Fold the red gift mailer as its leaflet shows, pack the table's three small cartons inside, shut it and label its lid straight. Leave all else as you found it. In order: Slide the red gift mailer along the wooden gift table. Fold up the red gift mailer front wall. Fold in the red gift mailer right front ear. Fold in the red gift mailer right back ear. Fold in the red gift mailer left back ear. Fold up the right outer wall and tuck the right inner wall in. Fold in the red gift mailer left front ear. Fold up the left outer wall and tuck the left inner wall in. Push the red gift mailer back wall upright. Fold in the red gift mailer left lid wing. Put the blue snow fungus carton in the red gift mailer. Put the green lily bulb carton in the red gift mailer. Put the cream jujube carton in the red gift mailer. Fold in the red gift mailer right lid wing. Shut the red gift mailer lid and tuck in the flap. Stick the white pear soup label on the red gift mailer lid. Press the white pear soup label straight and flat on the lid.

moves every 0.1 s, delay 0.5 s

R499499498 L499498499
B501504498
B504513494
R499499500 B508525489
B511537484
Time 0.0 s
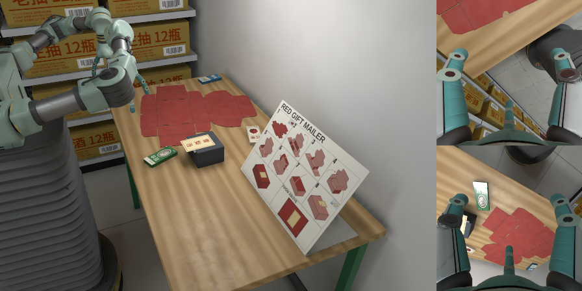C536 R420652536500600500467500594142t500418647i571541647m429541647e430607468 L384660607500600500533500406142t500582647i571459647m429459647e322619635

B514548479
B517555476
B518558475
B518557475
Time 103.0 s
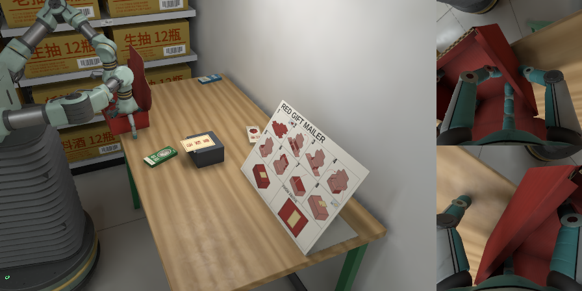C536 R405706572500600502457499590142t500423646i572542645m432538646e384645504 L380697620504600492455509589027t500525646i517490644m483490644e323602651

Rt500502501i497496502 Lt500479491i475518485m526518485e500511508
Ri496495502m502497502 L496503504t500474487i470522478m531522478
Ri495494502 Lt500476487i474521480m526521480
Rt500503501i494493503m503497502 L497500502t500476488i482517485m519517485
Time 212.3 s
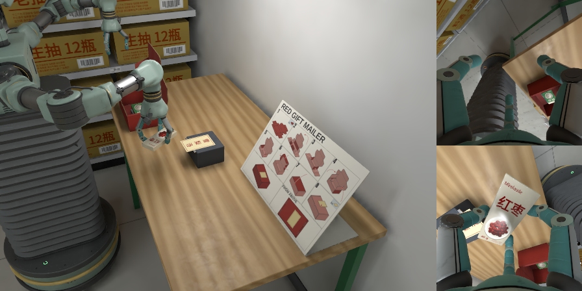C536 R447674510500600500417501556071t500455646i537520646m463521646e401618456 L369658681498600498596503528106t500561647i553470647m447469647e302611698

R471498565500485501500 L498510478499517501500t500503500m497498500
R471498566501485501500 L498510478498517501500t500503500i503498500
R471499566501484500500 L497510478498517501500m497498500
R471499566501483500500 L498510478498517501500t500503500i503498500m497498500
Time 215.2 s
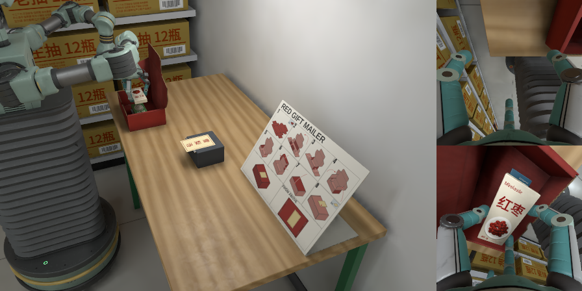C536 R408681600500600499408500461071t500455646i537520646m463521646e417616531 L367675648489599495580506440137t500576647i566462647m434462647e318617695

R499534498
R499530498
R499523498
R499517499
R499513499
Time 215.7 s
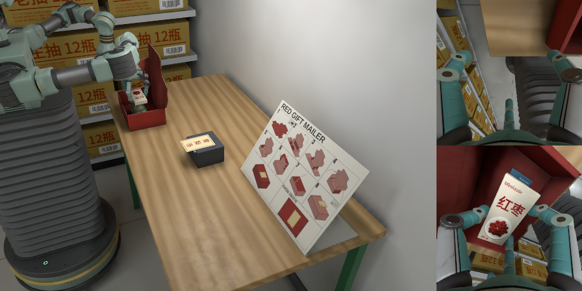C536 R408683600500600499408500461071t500455647i537520646m463521646e418617531 L367675648489599495580506440137t500576647i566462647m434462647e318617695

R499509499
hold
hold
R500502498
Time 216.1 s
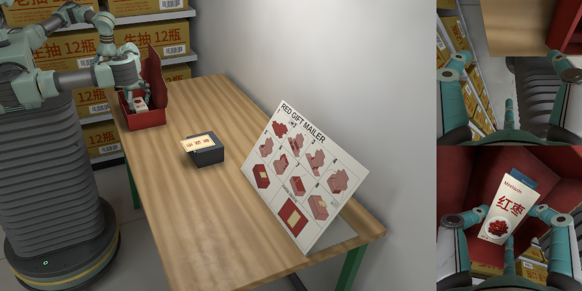C536 R408694600500600499408499461070t500454647i537519646m464521646e418624531 L367675648489599495580506440137t500576647i566462647m434462647e318617695

R500502498500500500500
L500499499
R500499499
hold
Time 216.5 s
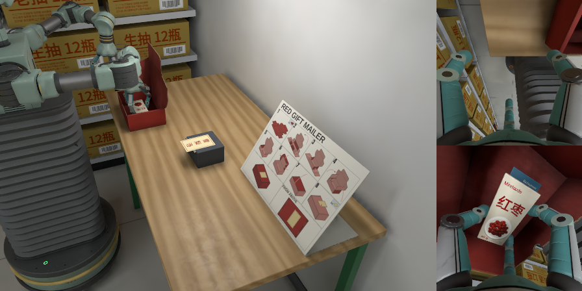C536 R408697600500600500408500461070t500454647i537519646m464521646e418626531 L367675648489599495580506440137t500576647i566462647m434462647e318617695

hold
hold
R499498499
hold
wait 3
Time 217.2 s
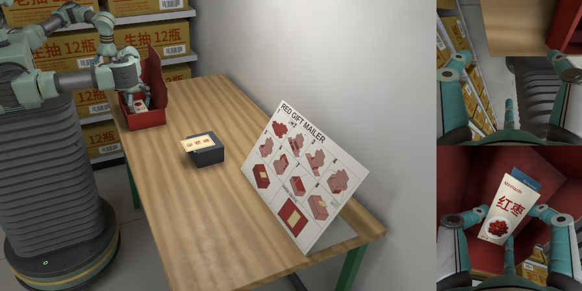C536 R408697600500600500408500461070t500454647i537519646m464521646e418626531 L367675648489599495580506440137t500576647i566462647m434462647e318617695

R499500498
R499502497
R499503497t500506499i498497499m503495499
Rt500501500i500500501m501500500
Rt500498500i501501500m499501500
Rt500498500i503501500m498501500
Rt500498500i503501500m497501500
R499500498
Rt500493500i508505500m491504500
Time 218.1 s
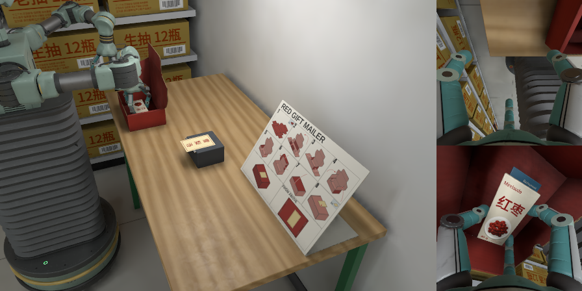C536 R408697600500600500408500461071t500454647i537519646m464521646e418626531 L367675648489599495580506440137t500576647i566462647m434462647e318617695

Rt500494500i507505500
Rt500496500
Rt500501500i502503500
R499495499t500499500i502502500m498502500
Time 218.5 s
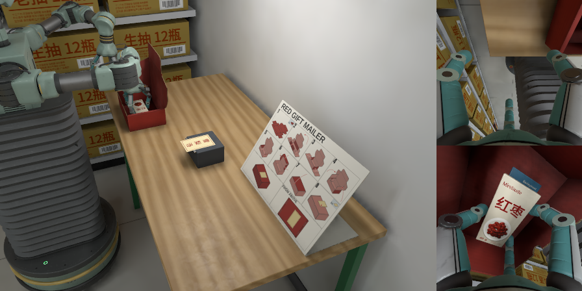C536 R408698600500600500408500461076t500451647i540521646m462523646e418627531 L367675648489599495580506440137t500576647i566462647m434462647e318617695

R499490499
R499480499
R499469498i501501500
R499458498
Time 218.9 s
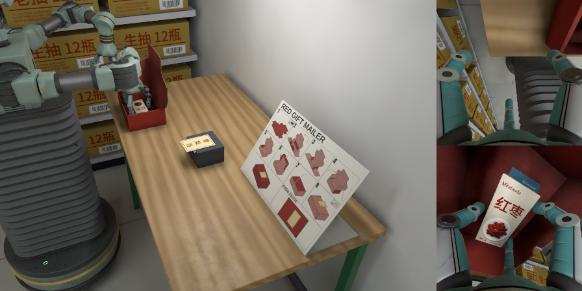C536 R407698600500600500408500461091t500445647i546525646m454526646e418627531 L367675648489599495580506440137t500576647i566462647m434462647e318617695

R499450498
R500446498500502502500
R501446496500507505500
R503448493499512509500
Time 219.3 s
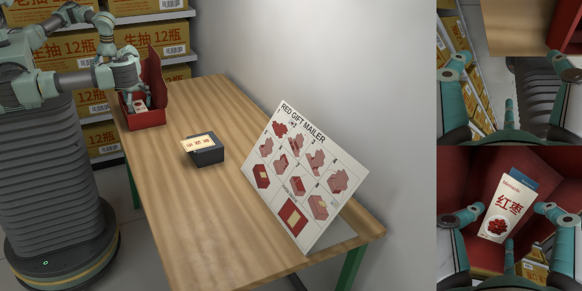C536 R407694600500600500408500461094t500445647i547527646m453527646e418625531 L367675648489599495580506440137t500576647i566462647m434462647e318617695

R505451489499517512500
R508455485499519514500t500501499
R510458482499520515500
R512462478498520515500t500501500 L500499497
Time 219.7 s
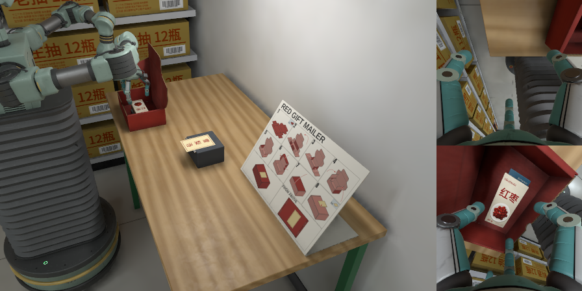C536 R407679599499600500408499462094t500444647i548527646m453528646e417616530 L367675648489599495580506440137t500576647i566462647m434462647e318617695

R513465476498521515500 L500499494
R515469473498521515500i499500500 L501499490
R517472471499521515500 L503499487
R518476470499520514500 L504499483
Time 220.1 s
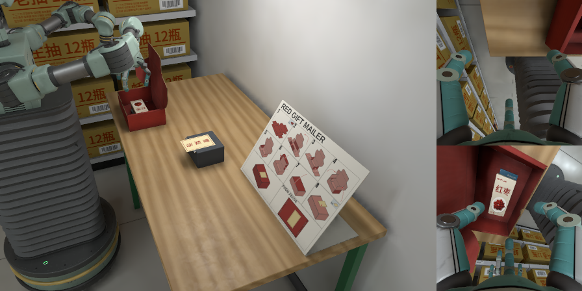C536 R409664596487599500403487479094t500445646i548527646m453528646e417609527 L367675648489599495580506440137t500576647i566462647m434462647e318617695

R519479468499520514500 L505499481
R519482468498520514500m500499500 L505499479
R520484467498521515500 L505500478
R520486467498521515500 L505500478
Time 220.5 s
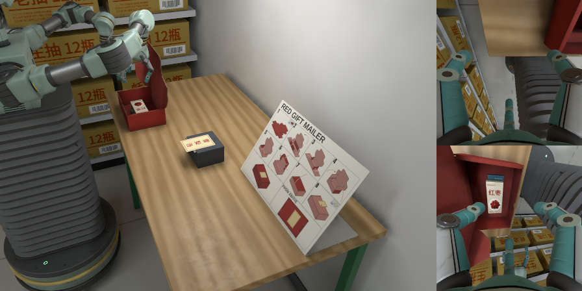C536 R413653589471596503404471502093t500445647i548528646m453528646e417605520 L367675646489599495580506440137t500576647i566462647m434462647e319617694

R521489467498521515500 L506500478
R521492467498520515500t500502500i497498500m504498500 L506499478
R521494468499520514500t500506500i492495500m509495500 L506499478
R521496470499520514500t500501500i500499500m501500500 L506500478
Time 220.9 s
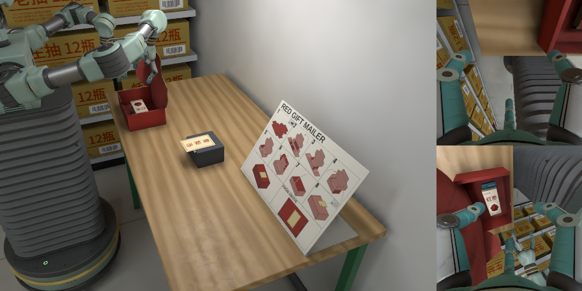C536 R419647580458590509413457523093t500446647i547528646m453527646e417605511 L369675641489599495580506440137t500576647i566462647m434462647e324617692

R521497471499521514500t500499500i502501500m498502500 L506500479
R521499473498521515500 L506500478
R521500475498521515500 L506500479
R520502478498520515500m499500500 L506500479
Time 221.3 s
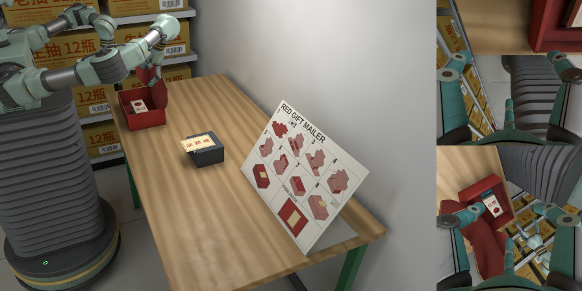C536 R426643570446582519429444542090t500446647i546527646m454526646e417607503 L371675634489599495580506440137t500576647i566462647m434462647e330618689

R520503481498520514500 L506500479
R518504485498520514500 L507501479
R518504488498520514500 L507501479
R516505492499521514500t500501500i499500500 L507501480
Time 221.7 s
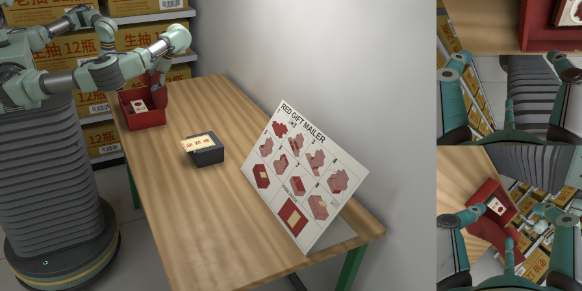C536 R433642561440573531450435557090t500447647i546526647m454527646e417610496 L373676627489599495580506440137t500576647i566462647m434462647e336618686

R515505496499521515500 L507501480
R514506501499521515500 L507501480
R513506506498521515500 L507502480
R511506511498521514500 L508502480
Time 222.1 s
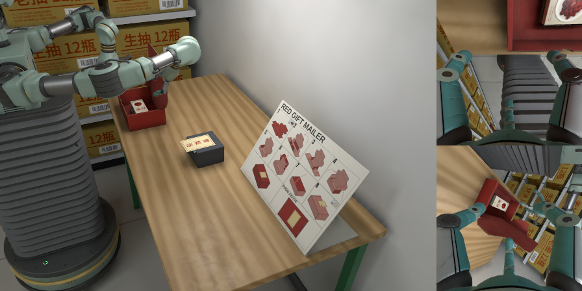C536 R440643556437564543475430567091t500447647i546527646m454526646e417614493 L376676621489599495580506440137t500576647i566462647m434462647e341619682

R509506517498520514500 L508502480
R507505523499520514500m501500500 L508503481
R505504529499521514500 L508503482
R503504536499521514500 L509504483
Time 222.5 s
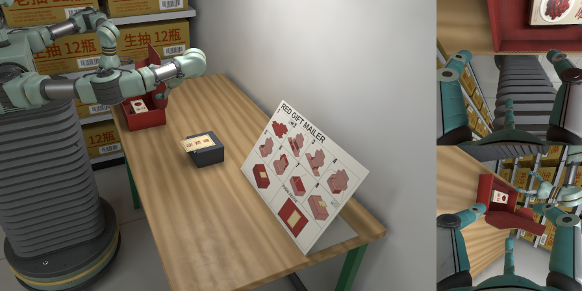C536 R446645555438555557502429571090t500447647i546527646m454526646e418619491 L379677614489599495580506440137t500576647i566462647m434462647e347619677

R502503543498521515500 L508505485
R500502549498521515500 L508505487
R498500553499520514500 L508506490
R496499546499516511500 L506505492
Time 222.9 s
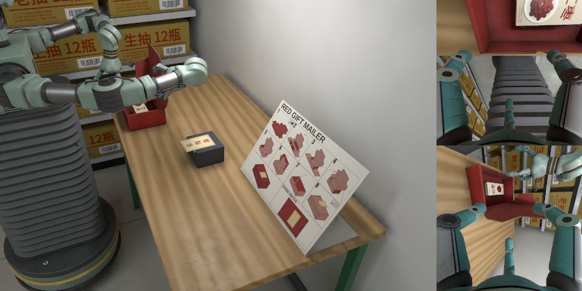C536 R450647561444547569529433569090t500447647i546527646m454526646e418624490 L382678608489599495580506440137t500576647i566462647m434462647e352620672

R496498530500510507500
L501501498
hold
hold
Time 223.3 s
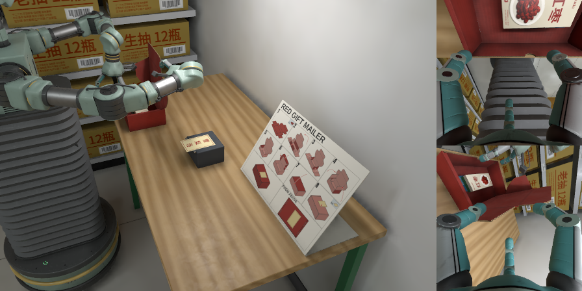C536 R451649572453541578551440562089t500447647i546527646m455526646e418630489 L384680603489599495580506440137t500576647i566462647m434462647e356621668

hold
hold
hold
L498499502
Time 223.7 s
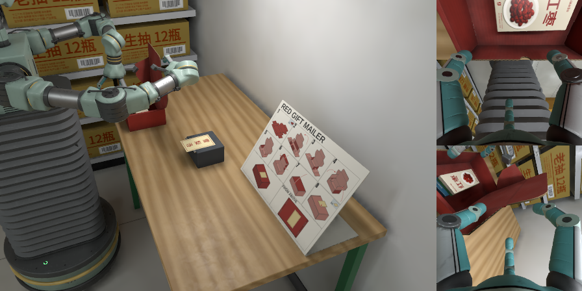C536 R451649584460537584565447555089t500447647i546527646m455526646e418633491 L386681601489599495580506440137t500576647i566462647m434462647e358622665

R497499500 L497499502
hold
hold
R498499501
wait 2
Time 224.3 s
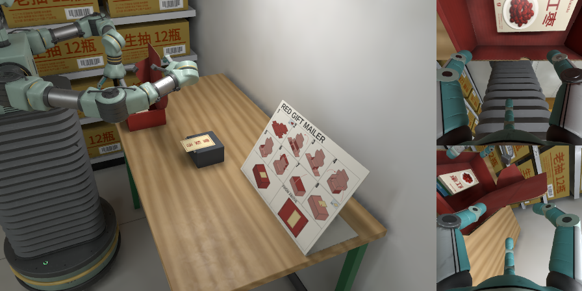C536 R451649584460537584565446554089t500447647i546527646m455526646e418633491 L386681601489599495580506440137t500576647i566462647m434462647e358622665

R498499502m501499500 L499509502
R497498502i499499500 L499519502
R497498503500500499500 L498530502
R497498504 L498535501
L499537501
R497498503 L498537500
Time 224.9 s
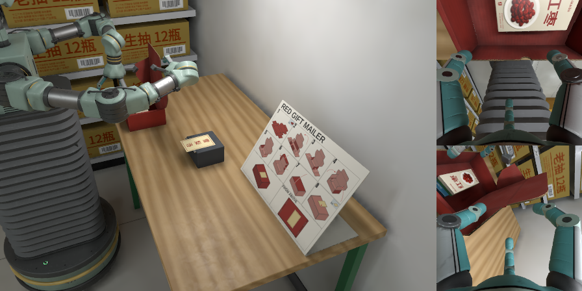C536 R451649584460537584565446554089t500447647i546527646m455526646e418633490 L386681602489599495580506440137t500576647i566462647m434462647e358622666

L499534500
L498529500
L499523500
R498499501 L499517500
